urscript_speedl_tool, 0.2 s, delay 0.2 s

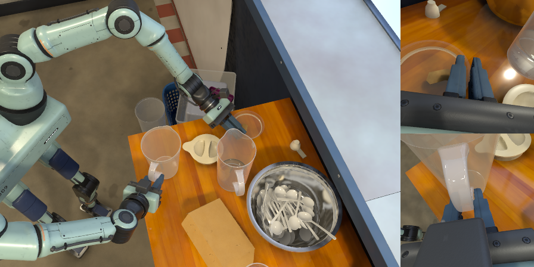R -139 1032 448, 27 54 80, 95 -2 -31, 22. L 120 1067 620, 71 42 -57, -62 -1 -78, 11. Camera 1101, -1 86 50, 100 1 0

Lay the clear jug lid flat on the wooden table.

speedl(in_tool([0.000, 0.000, 0.000, 0.00, 0.00, 0.00]), a=5) # right
rq_move(255) # right
speedl(in_tool([0.157, -0.016, 0.120, 0.27, 0.15, -1.18]), a=5) # left
rq_move(255) # left
